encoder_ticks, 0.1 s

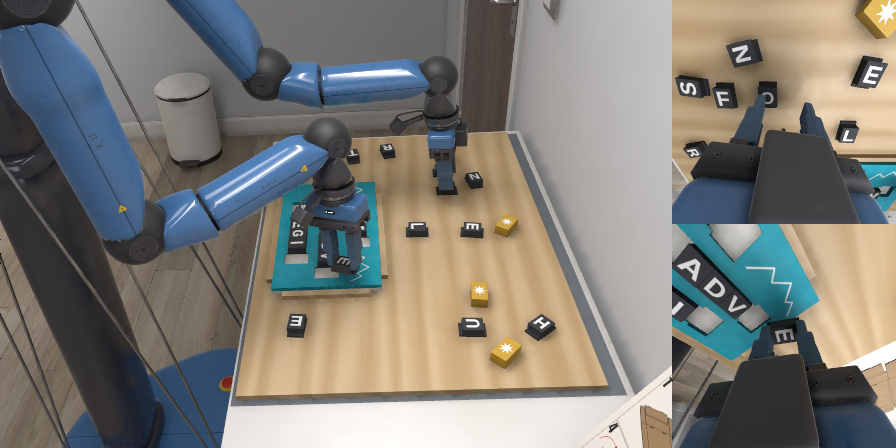R joints -27 0 106 -7 -105 -39, 410 -74 859, 7 -10 -99, 90 -43 10, 33. L joints -4 27 68 -1 -87 -9, 622 187 849, 13 2 -99, -22 -97 -4, 49. Torso joints 728. Base. Camera 443 -947 1590, -4 80 -60, 100 1 -6
1736,2052,3249,1967,852,1607,33,2007,2351,2819,2032,1056,1943,49,728,0,0,2048

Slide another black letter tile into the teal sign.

1683,2030,3258,1957,857,1452,24,2054,2453,2646,2031,1147,2082,49,728,0,0,2048
